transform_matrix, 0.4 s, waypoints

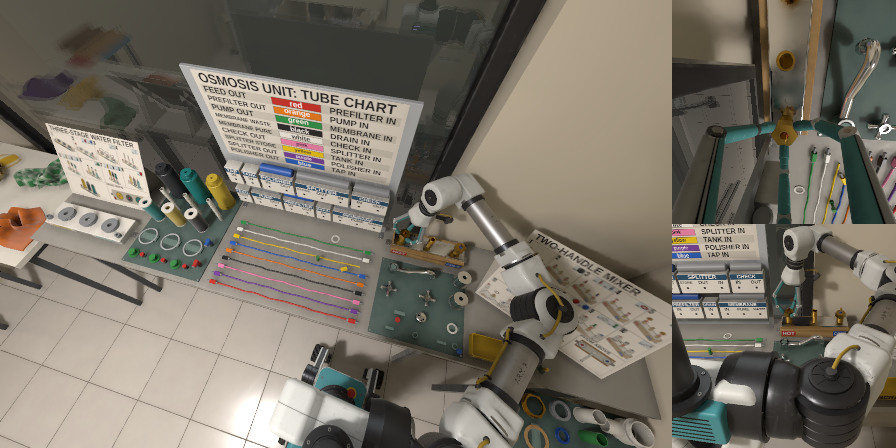R 639 -43 89, 7 14 -99, -92 39 -1, 30, tips 0 -20 199, 19 11 199, -19 11 199. Base. Camera 101 18 971, 47 19 -86, 36 -93 0
matrix: -0.383 -0.921 0.067 0.639 -0.910 0.389 0.143 -0.043 -0.158 -0.006 -0.987 0.089; gripper: 0.030; thumb: 0.000 -0.020 0.199; index: 0.019 0.011 0.199; middle: -0.019 0.011 0.199
base: 0.000 0.000 0.000

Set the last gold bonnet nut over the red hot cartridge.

matrix: -0.660 -0.743 0.109 0.639 -0.734 0.669 0.116 -0.043 -0.159 -0.003 -0.987 0.086; gripper: 0.015; thumb: 0.000 -0.009 0.196; index: 0.001 0.001 0.193; middle: -0.001 0.001 0.193
